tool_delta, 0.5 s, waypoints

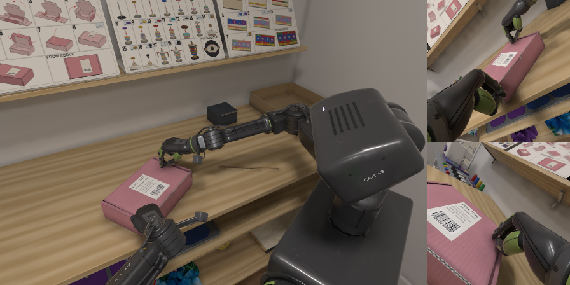R -166 628 764, -42 90 9, -88 -43 20, 0, tips 12 44 120, 24 50 125, 3 51 126, -10 42 60, -22 40 55. L -161 652 500, -17 95 27, 51 31 -80, 0, tips 16 -45 118, 24 -48 124, 4 -43 121, -10 -43 56, -22 -42 50. Base. Camera 1466, 1 57 82, 100 -2 0

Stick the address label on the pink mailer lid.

R499497504501500501500t499499500i500500500m500498499r500500500l501500499 L484485476500504511500t500499499i498504499m500499500r500501503l501501502 B500500500
